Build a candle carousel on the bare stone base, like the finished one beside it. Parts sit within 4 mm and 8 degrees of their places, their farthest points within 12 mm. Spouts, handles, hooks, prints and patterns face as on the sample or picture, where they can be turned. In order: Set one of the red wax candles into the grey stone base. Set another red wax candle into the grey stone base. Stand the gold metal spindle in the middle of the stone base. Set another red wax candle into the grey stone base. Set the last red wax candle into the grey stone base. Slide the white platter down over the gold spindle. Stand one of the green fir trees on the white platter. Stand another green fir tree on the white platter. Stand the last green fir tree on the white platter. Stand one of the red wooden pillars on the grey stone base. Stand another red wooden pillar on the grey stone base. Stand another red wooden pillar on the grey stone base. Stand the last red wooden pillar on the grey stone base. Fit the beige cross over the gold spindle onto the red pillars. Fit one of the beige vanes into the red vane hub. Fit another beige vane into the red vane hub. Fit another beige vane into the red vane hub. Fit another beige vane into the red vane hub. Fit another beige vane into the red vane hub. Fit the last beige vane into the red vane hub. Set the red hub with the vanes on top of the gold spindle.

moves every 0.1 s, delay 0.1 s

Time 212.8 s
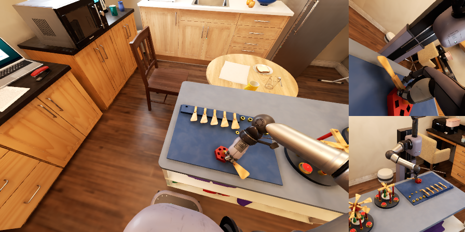C553 R564635298494600506428499430006t514529605i520549605m501545604r491536547e609568250

Rt499499500i500500499m503502500
Rt498498500i500501500m501503500
Rt498497500i500503500m500504500
R499499500t499497500i500503500m500504500
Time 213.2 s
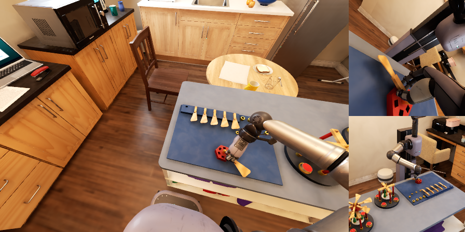C553 R565635299493600505433499426010t514527605i520551605m504548605r491536547e608568253

hold
Ri500501500m500503500r500499502
R499498500t500500499m501502500r500499504
R499489500r500499504
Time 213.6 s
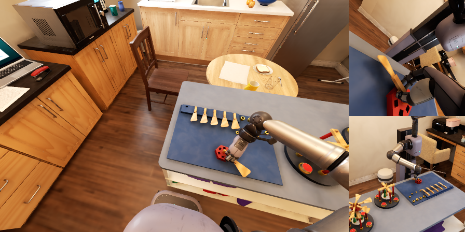C553 R565635299493600505433499426016t513524605i520554605m504552605r491535548e608568253

R498481499t499501500r500499505
R493481497r500499505
R487490495
R487500495
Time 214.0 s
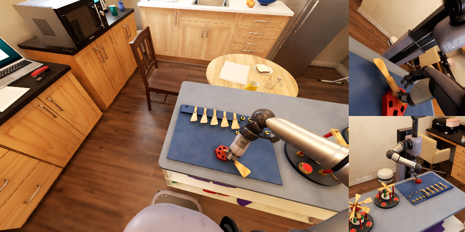C553 R564630299493600505433499426016t513525605i520554605m505553605r491534554e608566252

R492508497r500500501
R497511499
R499512500
R499511500
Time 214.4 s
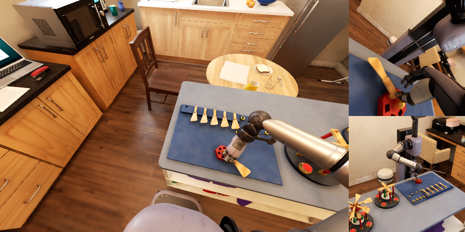C553 R562632298493600505433499426015t512525605i520554605m505553605r491534555e608567252

R499513499
R499511499t501499500
hold
hold
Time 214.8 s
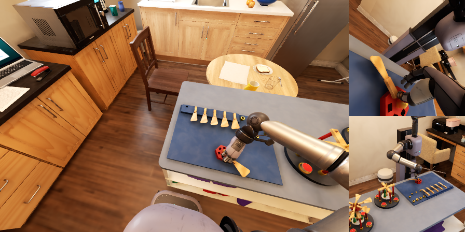C553 R562634298493600506433500426015t511526604i520554605m505553605r491534555e608567253

hold
R499495502499501500500t502494500i500504500m500505500
R498485506499504500500t503493501
R494474519499510500500t503493501
R489467533500516500500t500498500
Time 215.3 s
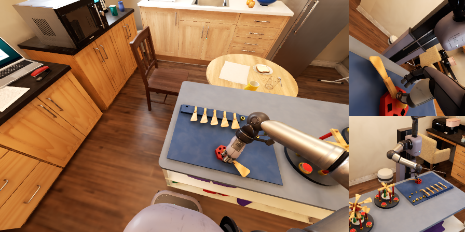C553 R561633299494600505432500427022t513521604i520556605m505557605r491534555e608567253

R483469547500520500500t499501500
R480474556501523500500e486492530
R478482561501524500500e482495535
R476487562501524500500e479498537
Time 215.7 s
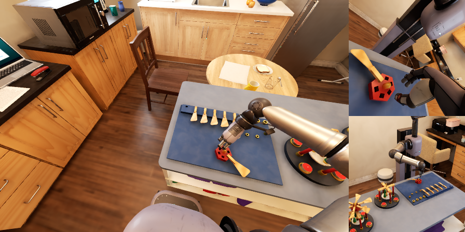C553 R557623312495600507419500442025t513520605i520558605m505558605r491534555e605563260

R475492562501524500500
R474495562501524500500
R474500562501525500500
R474503562502525500500
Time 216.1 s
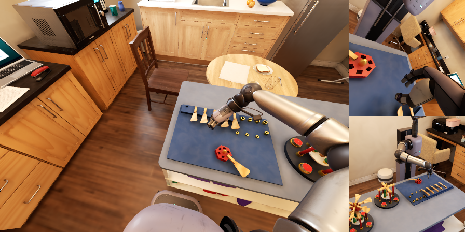C554 R550620333497600508406500466025t513520605i520558605m505558605r491534555e597562272

R475507562502524500500
R475510562502524500500
R476515561501524499500
R477519559501524499500
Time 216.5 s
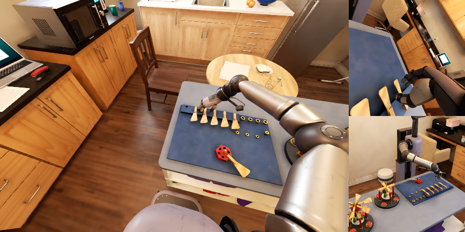C554 R542622354499600509400500494025t513520605i520558605m505558605r491534555e586564285

R481521549501521499500
R487521537502517499500
R493516521
R497509509501505499500
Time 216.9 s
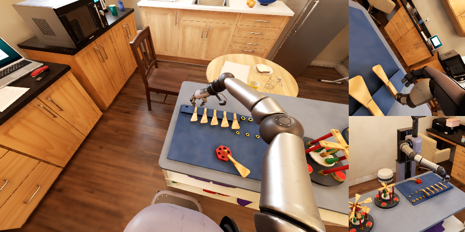C554 R536628371502600509402500519025t513520605i520558605m505558605r491534555e571569294

hold
hold
hold
hold
hold
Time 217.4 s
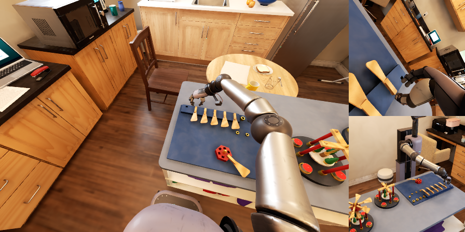C554 R535631374503599510403501523025t513520605i520558605m505558605r491534555e568571295

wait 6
R500508498500501501500
R500516497
R500522497
R499520499
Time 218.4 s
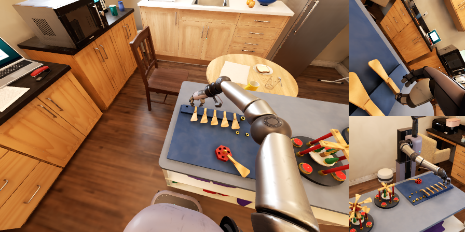C554 R535634373503599510403500524025t513520605i520558605m505558605r491534555e568572295

R499514499501500500500
hold
hold
Rt500505500i500496500m500497500
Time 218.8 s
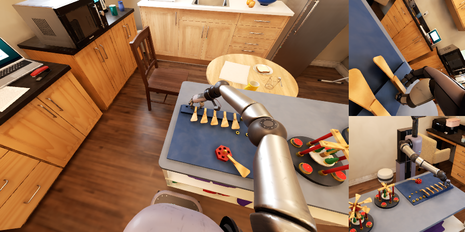C554 R535638373502599511403500524025t513520605i520558605m505558605r491534555e568575295

Rm500496500
Rt500505500i500495500m500496500
Rt500505500i499495500m500496500
Rt500505500i499495500m500496500
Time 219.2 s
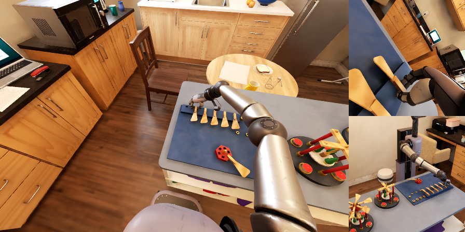C554 R535638373502599511403500524016t513525605i520554605m505554605r491534555e568575295

Rt500505500i500495500m500496500
Rt499505500i500494500m500496500
Rt499500500i500496500m500495500
Rt500507498i499497499m500498499
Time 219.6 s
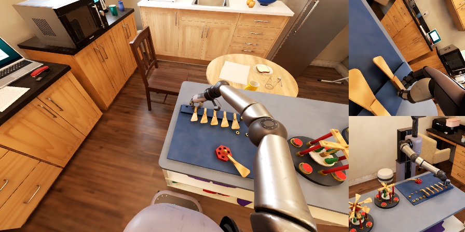C554 R535638373502599511403500524009t513528605i520550606m505551605r491534555e568575295

Rt501514495i499495497m500496497r500500498
Rt502520492i498493496m499494496
Rt502518493r500500497
Ri498491497m499492497
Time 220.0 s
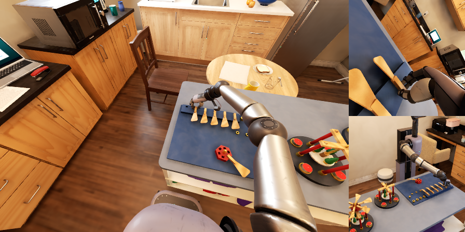C554 R535638373502599511403500524007t513531604i520550605m505550605r491534554e568575295

Ri499490497r500500498
Rr500500498
hold
Rr500500498
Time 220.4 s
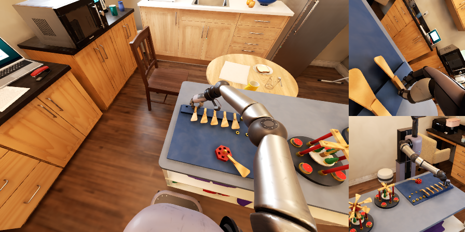C554 R535638373502599511403500524007t513531604i520550605m505550605r491534551e568575295

hold
Rr500501498
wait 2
R499491499r500501498
R499484498e507493498
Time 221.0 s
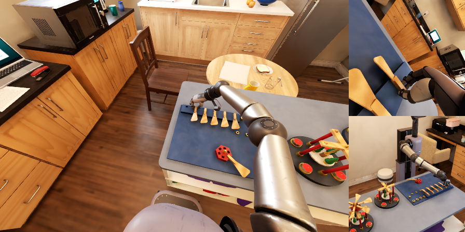C554 R535638373502599511403500524007t513530604i520550605m505550605r491535548e568575295

R501479493500501500500e516488495
R503481484
R508483467499502500500
R512485451499503500500
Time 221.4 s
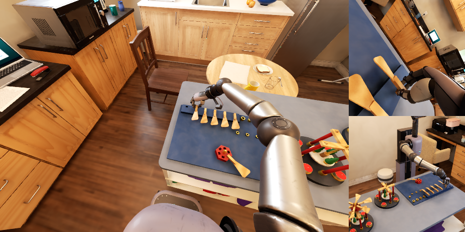C554 R536633370503599510403500524007t513530604i520550605m505550605r491535547e572572293

R514488438499504500500
R514490431499504500500
R512493429498504501500e546480451
R511495429498504501500e541485448
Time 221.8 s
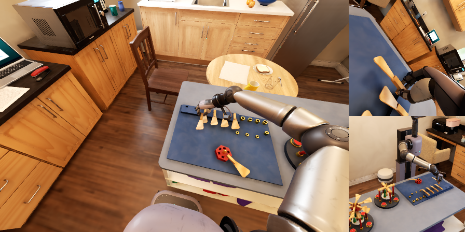C554 R541629351503599510404500529007t513530604i520550605m505550605r491535547e590562281

R512498429498504501500
R513500429498503500500
R515502430498503500500
R516504431498503500500
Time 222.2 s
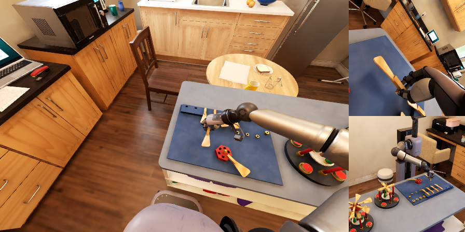C554 R545628328503600508406500534007t513530604i520550605m505550605r491535547e602557263

R520505433498504500500
R524506437498504500500
R524506449499503500500
R522506463499502500500
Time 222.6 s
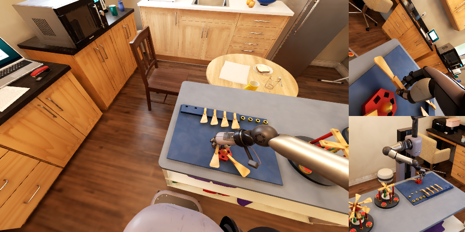C553 R553630306503600507408500538007t513530604i520550605m505550605r491535547e610560241

R515504479
hold
hold
hold
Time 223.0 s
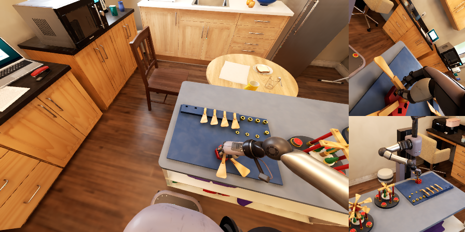C553 R557631299503600506408500539007t513530604i520550605m505550605r491535547e611567226

hold
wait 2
Rt503517494i498490496m500492496r500501500
hold
hold
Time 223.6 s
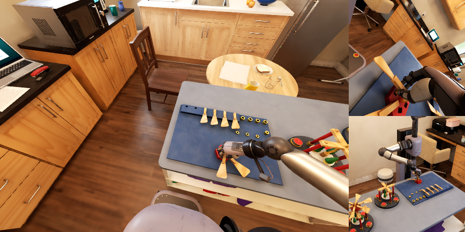C553 R557631299503600506408500539007t513530604i520549605m505550605r491536547e611567226

hold
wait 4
R499500501
hold
hold
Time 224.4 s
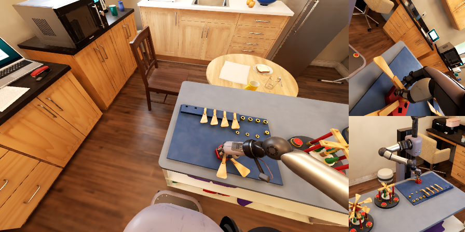C553 R557631299503600506408500539007t513530605i520549605m505550605r491536547e611567226

hold
R500502500500502501500
R500504500501503501500
R500506500
R500506500
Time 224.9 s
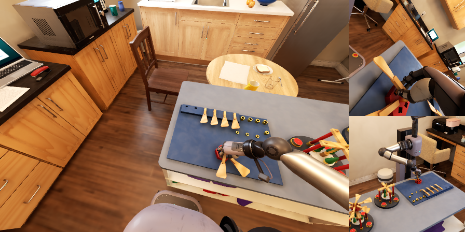C553 R558632299502600506409500541007t513530605i520549605m505550605r491536547e611568226

R499506501
R499506501
hold
hold
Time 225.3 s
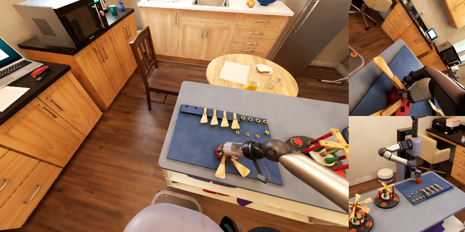C553 R558634299502600507409499542007t513530605i520549605m505550604r491536547e611568226

hold
hold
R499500500
Rm500494498
R498500499
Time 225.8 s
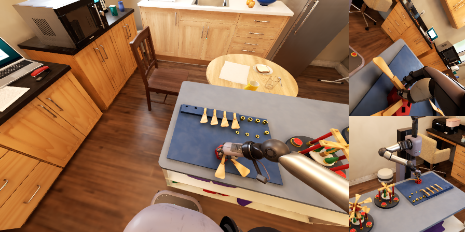C553 R558634299502600507409499542007t513530605i520549605m505549604r491536547e611568227

hold
R498501500
R499502500
R499503501
